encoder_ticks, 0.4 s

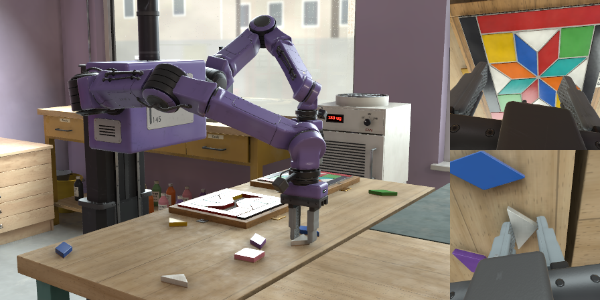R joints 99 8 45 49 -29 -78 -44, 646 -138 21, 0 0 -100, 100 8 0, 31. L joints 169 53 -6 129 -51 -64 -55, 377 345 92, 0 0 -100, -96 27 0, 94. Torso joints 765. Base. Camera 1298 -1292 445, -59 79 -17, 80 60 -1
3178,2140,2562,2601,1714,1156,1548,31,3975,2648,1982,3518,1466,1320,1427,94,765,0,0,2048

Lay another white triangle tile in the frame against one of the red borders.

3120,2194,2743,2607,1561,1072,1619,27,3975,2647,1982,3518,1465,1320,1427,94,766,0,0,2048
